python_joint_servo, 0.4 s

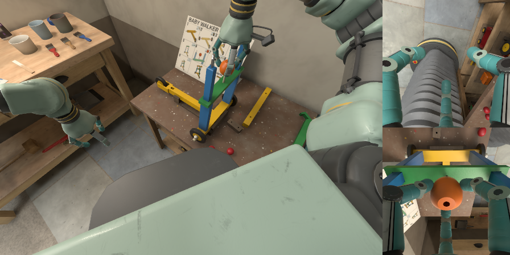R joints 102 56 -84 111 -124 129 100, 441 -296 336, 0 0 -100, 0 100 0, 46, tips 0 -30 146, 27 16 146, -27 15 146. L joints 105 41 -125 113 112 -73 -111, 452 218 148, 0 -1 -100, 94 -33 0, 70, tips 0 43 147, 37 -21 146, -36 -21 147. Torso joints 389. Base. Camera 89 -25 648, 48 -19 -86, -37 -93 0
right.servo_j([1.787, 0.983, -1.458, 1.931, -2.162, 2.254, 1.743])
right.gripper.move(0.046)
right.move_thumb(0.000, -0.030, 0.146)
right.move_index(0.027, 0.016, 0.146)
right.move_middle(-0.027, 0.015, 0.146)
left.servo_j([1.838, 0.714, -2.184, 1.970, 1.949, -1.280, -1.937])
left.gripper.move(0.070)
left.move_thumb(0.000, 0.043, 0.147)
left.move_index(0.037, -0.021, 0.146)
left.move_middle(-0.036, -0.021, 0.147)
torso.move(0.389)
base.move(0.000, 0.000, 0.000)

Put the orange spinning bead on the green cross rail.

right.servo_j([1.696, 0.998, -1.448, 1.969, -2.182, 2.179, 1.798])
right.gripper.move(0.031)
right.move_thumb(0.000, -0.023, 0.144)
right.move_index(0.018, 0.010, 0.143)
right.move_middle(-0.017, 0.010, 0.143)
left.move_thumb(0.000, 0.044, 0.147)
left.move_middle(-0.037, -0.021, 0.147)
